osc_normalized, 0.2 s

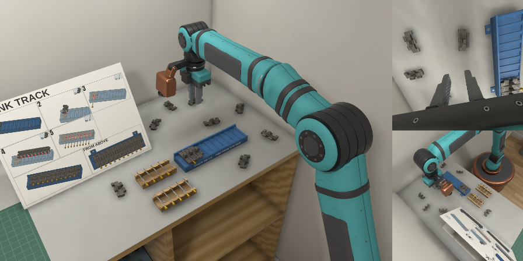R 868 175 119, -1 0 -100, -95 -30 0, 28. Camera -108 496 824, 73 -24 -64, -32 -95 0

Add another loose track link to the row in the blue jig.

[0.319, -0.100, -0.046, 0.000, 0.000, 0.000, 0.49]
